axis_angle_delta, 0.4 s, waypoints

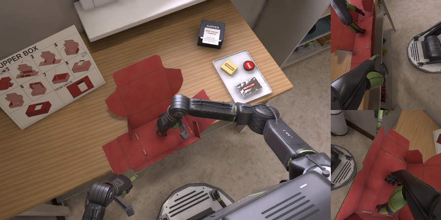R 444 -20 814, -8 -39 -92, 19 90 -40, 74, tips 15 3 125, 21 91 125, 4 92 125, -12 92 122, -28 92 108. L 293 281 807, -19 29 -94, -50 79 35, 0, tips 31 -83 87, 26 -143 97, 5 -40 64, -10 -38 59, -21 -38 54. Base. Camera 148 166 1885, 34 -17 -92, -42 -91 1

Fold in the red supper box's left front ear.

right position: -0.2 -0.2 -1.2; rotation: -0.96 0.27 -0.07 2.0; gripper: 8.7; thumb: 0.0 0.0 0.0; index: 0.1 2.4 -0.6; middle: -0.1 0.3 0.1; ring: 0.0 0.0 0.0; little: 0.0 0.1 0.0
left position: 5.4 0.3 1.8; rotation: 0.24 0.09 -0.97 8.2; thumb: 0.0 0.0 0.0; index: 0.0 0.0 0.0; middle: 0.0 0.0 0.0; ring: 0.0 0.0 0.0; little: 0.1 0.1 0.1
base: 0.0 0.0 0.0
